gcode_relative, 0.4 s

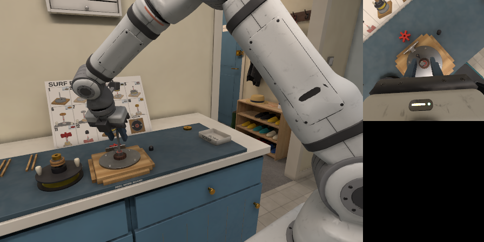R 609 243 118, 38 -33 -87, -66 -75 0, 35. Camera -42 404 381, 80 -50 -31, -53 -85 -1

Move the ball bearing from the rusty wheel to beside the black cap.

G91 G1 X0.2 Y0.1 Z-8.5
